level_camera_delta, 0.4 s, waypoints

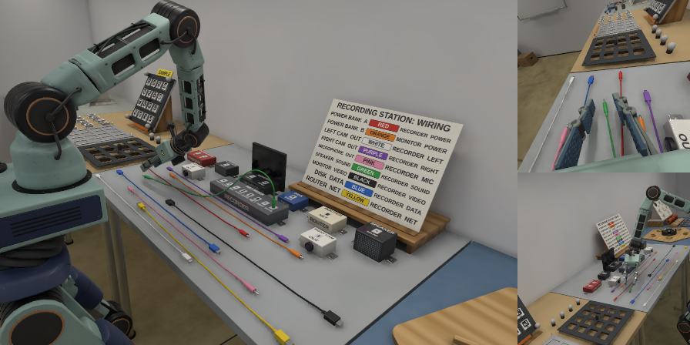R -373 473 1232, -67 57 48, 58 -2 82, 42. Base. Camera 533, 1 37 93, 100 -3 0

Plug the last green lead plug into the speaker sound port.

R489530503500501500472 B500500500
